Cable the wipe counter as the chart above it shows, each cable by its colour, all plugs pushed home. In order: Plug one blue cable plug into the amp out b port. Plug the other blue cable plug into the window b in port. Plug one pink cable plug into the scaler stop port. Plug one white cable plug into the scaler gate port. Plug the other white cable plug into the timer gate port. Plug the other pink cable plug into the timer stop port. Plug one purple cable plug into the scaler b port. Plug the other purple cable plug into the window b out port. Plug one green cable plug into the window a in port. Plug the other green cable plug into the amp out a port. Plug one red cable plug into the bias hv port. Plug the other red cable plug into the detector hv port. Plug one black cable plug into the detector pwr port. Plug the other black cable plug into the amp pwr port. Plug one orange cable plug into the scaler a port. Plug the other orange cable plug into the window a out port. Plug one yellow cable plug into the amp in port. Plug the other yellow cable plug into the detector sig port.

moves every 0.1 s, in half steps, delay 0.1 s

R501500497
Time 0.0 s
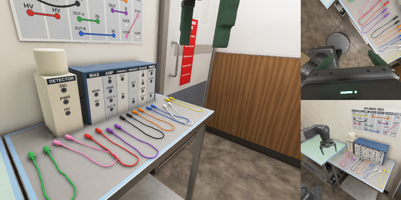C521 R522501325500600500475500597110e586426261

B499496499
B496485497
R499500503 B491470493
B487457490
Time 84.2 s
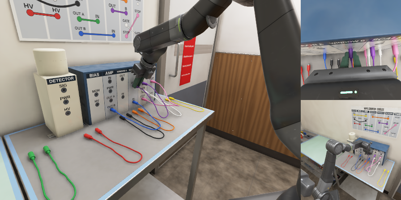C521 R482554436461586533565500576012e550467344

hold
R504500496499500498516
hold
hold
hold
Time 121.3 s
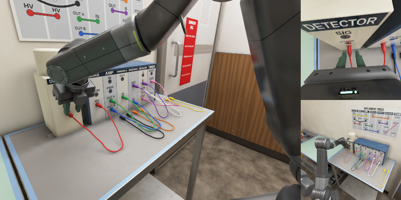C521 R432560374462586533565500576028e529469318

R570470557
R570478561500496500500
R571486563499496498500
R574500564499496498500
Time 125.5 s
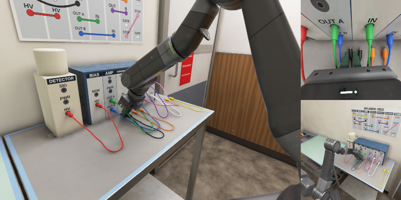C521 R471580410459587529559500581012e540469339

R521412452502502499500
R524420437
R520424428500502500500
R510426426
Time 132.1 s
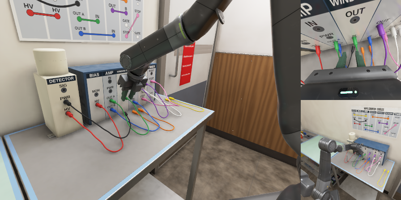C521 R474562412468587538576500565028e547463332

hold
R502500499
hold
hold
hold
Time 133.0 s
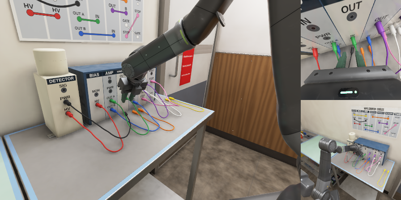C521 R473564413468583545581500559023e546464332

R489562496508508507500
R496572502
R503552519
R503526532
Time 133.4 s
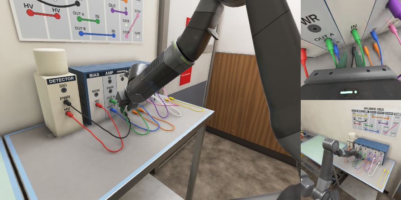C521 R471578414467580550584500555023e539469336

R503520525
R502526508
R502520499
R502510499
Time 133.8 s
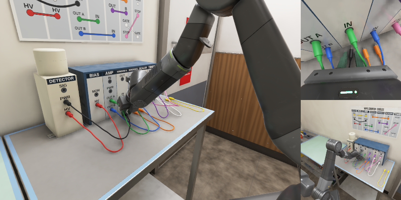C521 R471584418467580550584500555023e536473341

hold
hold
hold
R502500499500500500477
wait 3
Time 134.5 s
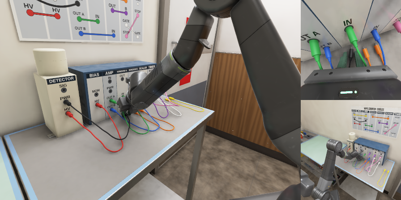C521 R471584418467580550584500555023e536473342

hold
hold
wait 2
R502484481
R501464466
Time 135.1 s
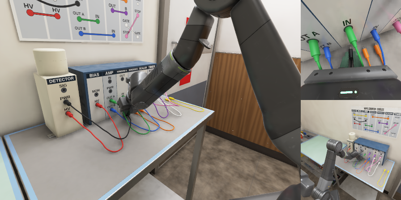C521 R471584418467580550584500555012e536473342

R504430467500496500500
R508408476500492500500
R511398477500486500500
R509404473500480500500
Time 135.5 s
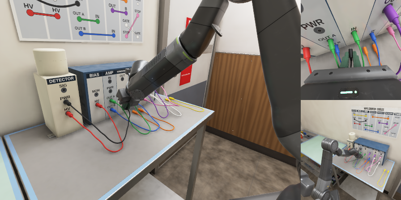C521 R472571412465580549582500557012e543466334

R490426467500474500500
R471452463500472500500
R471476472500480500500
R483492484500488500500
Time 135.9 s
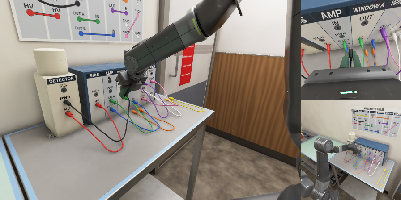C521 R470554405457580542570500571012e551459326

R492498493500494500500
R497498495
hold
R501498497
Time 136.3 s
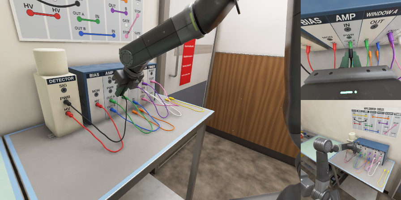C521 R467554403455580540566500575012e551459325

R502500499500498500500
hold
R502498499
hold
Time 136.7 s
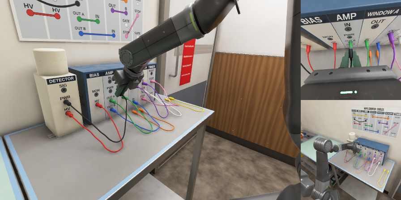C521 R467554403454580539565500576012e551459326

R500498500
R489498510505500506500
R476500519510502511500
R475500521509502509500
R479498517505500506500
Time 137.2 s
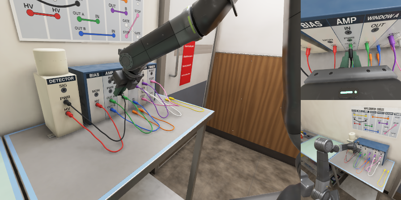C521 R464554406452577542566500575012e549461327

R485498514
R486498512504500503500
R486498512
R483496515504500503500
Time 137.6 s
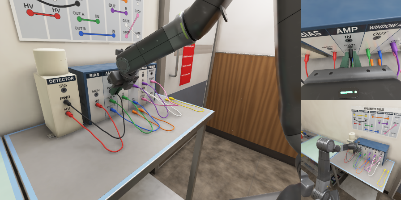C521 R460554409450574545566500575012e546462329

R483498515
R485498514
hold
R487498511
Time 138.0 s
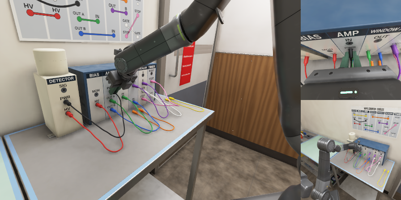C521 R459554410450574545566499575012e545464330

R496498504502500504500
R503498496500500500500
R504498496
hold
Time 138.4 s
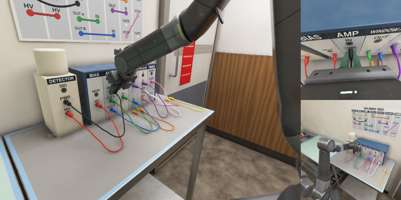C521 R459554410450574544566500575012e545463330

hold
R505498497500500500516
hold
hold
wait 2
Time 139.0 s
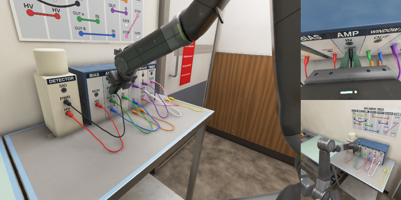C521 R459554410449574545566500575017e545463329

R501498497
R508488494
R521470488
R547460490497498499500
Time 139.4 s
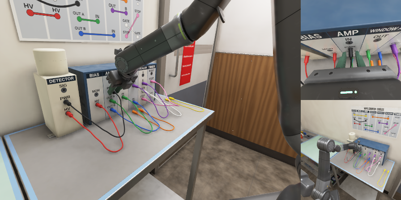C521 R459553410450574545566500575028e546462329

R577462502496496496500
R594468518496496496497
R594478532496494496500
R588488548495494494496
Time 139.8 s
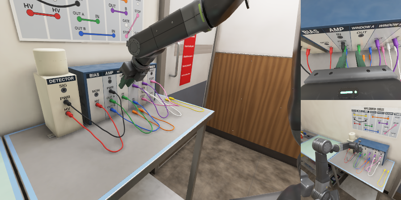C521 R474545410450576542564500577028e558457325

R580494563497494495500
R570506570498492496500
R564520571498492496500
R549542558498494496500
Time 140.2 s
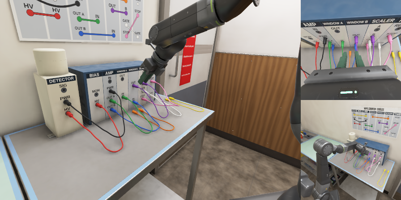C521 R492545424450579537560500580024e564457330

R524568535
R507568514
R502544504
R500520500
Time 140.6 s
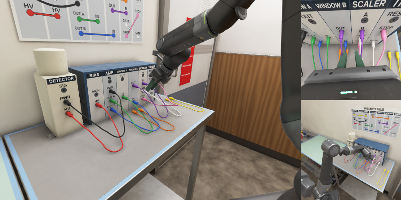C521 R499557433451580534558500582024e561461341

R499508498
R499504498
hold
hold
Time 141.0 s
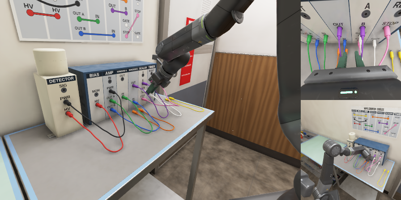C521 R499560433451580535558500582024e560462342

hold
hold
hold
R499498498
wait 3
R501520497
R501542497
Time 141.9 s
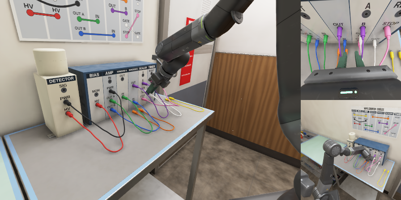C521 R498561433451580535558500582024e560462342

R500562496500498500500
R499570494
R496568491
R488556486500498500497
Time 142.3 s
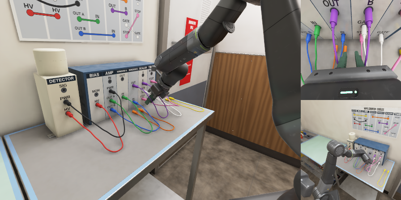C521 R498575432450580534557500582024e556466347

R479536481
R471518483
R471512495
R475512508
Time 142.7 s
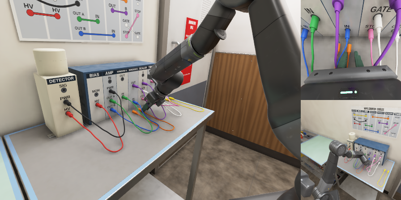C521 R493583429450580534556500583021e551469350

R485510510
R493502504
R496500502
R498500501
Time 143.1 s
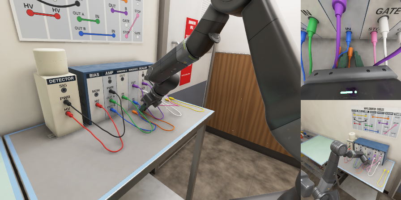C521 R490584431450580534556500583021e549471352

R500500500500500500503
R500500500500500500479
hold
hold
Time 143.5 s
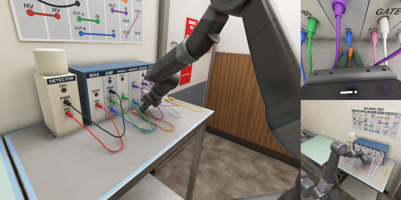C521 R490584431450580534556500583021e549471352

hold
hold
hold
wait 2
R518486496
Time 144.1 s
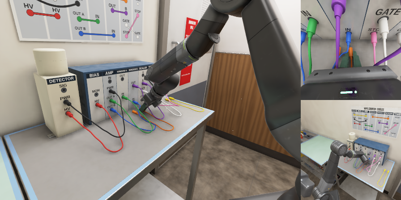C521 R490584431450580534556500583013e549471352

R538470495
R543442501
R538420508
R523404506500504500500
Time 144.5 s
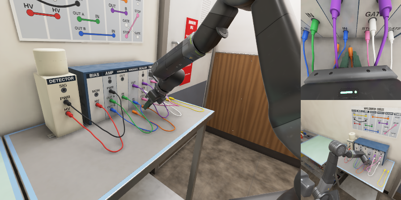C521 R496578431450580534556500583013e554467349

R511398504500506500500
R503396501502506499500
R504402504500508500500
R507418523500510500500
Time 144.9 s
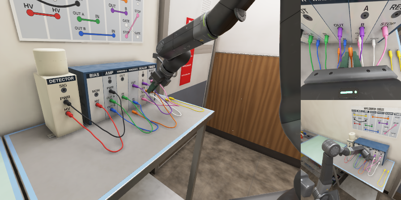C521 R499556432452580536559500581013e562460339

R511442541500510500500
R510470538500508500500
R505490524
R502498513502502499500
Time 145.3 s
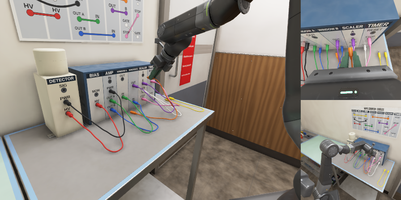C521 R501543439454580539565500576013e564459338

R503498505
R503498501
hold
hold
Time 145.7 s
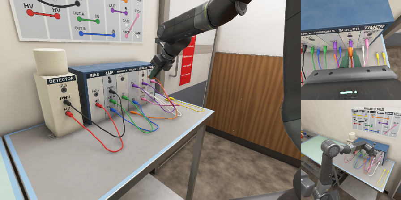C521 R502542441455580540565499576013e563460340

R499498498
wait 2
R488500508
R478500518498502501500
R477500520
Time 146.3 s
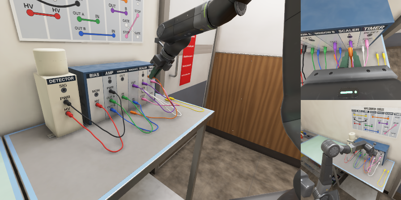C521 R501542442455580540565499576013e562460340

R479498517501500502500
R482496513
R486498512
R486498512503500501500
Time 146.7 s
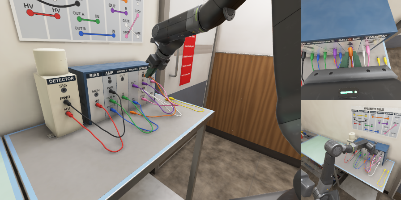C521 R496542447454580539566500575013e559463344

R482498513504500503500
R482498513
R486498512502500504500
R486498512
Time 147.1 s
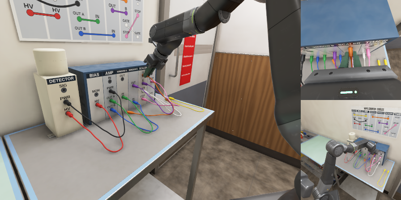C521 R494543449455580539566500575013e557465346

R487500509
R496500502503500501500
R504500494502500499500
R505500493
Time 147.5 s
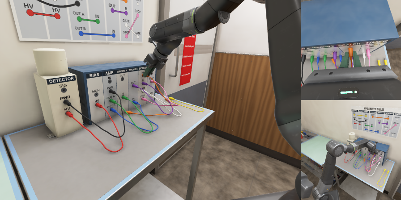C521 R493542449454580539566500576012e557465346

hold
hold
R504500494497500499515
hold
